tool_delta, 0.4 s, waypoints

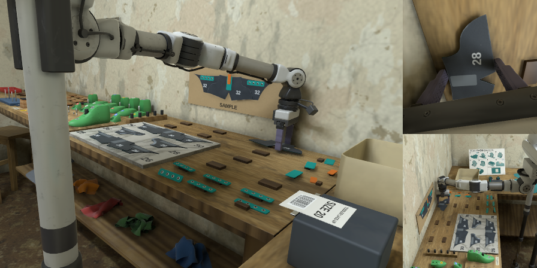R 296 261 961, -1 100 1, -57 0 -82, 83. Base. Camera 280, 1 24 97, 100 -6 0

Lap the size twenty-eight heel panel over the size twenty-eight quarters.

R458528450500500500489 B500500500
